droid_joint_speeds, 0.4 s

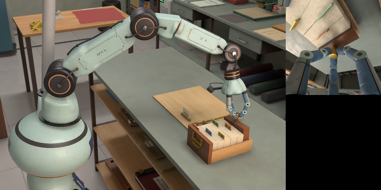R joints 8 44 66 -17 55 -33, 643 -158 131, 12 -27 -95, 84 55 -5, 13, tips 0 -13 146, 14 9 146, -12 7 145. Torso joints 286. Base. Camera 0 -1343 898, 19 86 -47, 98 -21 0

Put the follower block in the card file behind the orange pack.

[0.10, 0.13, -0.14, 0.26, 0.04, -0.23, 0.88, 0.000, 0.000, 0.000, 0.000, 0.000, 0.000, 0.000, 0.000, 0.000, 0.000, 0.000, 0.000, 0.000]
